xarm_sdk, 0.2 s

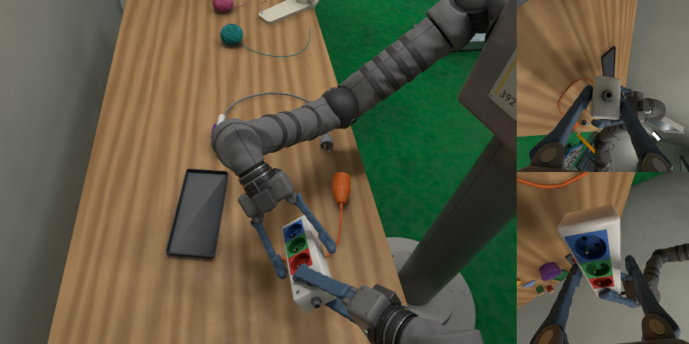R 570 32 164, -21 81 -54, -87 9 48, 90. L 589 87 183, 32 -78 -54, 36 -43 83, 41. Camera 764 289 845, -22 -56 -80, -92 39 -1
right.set_servo_cartesian([570.4, 31.6, 164.5, 138.6, 43.8, -127.1])
right.set_gripper_position(617)
left.set_servo_cartesian([588.7, 86.9, 183.1, 123.1, 8.4, 27.5])
left.set_gripper_position(282)

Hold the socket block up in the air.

right.set_servo_cartesian([571.9, 26.3, 167.5, 138.6, 43.8, -127.1])
left.set_servo_cartesian([588.4, 87.0, 183.9, 123.0, 8.5, 27.5])
left.set_gripper_position(218)
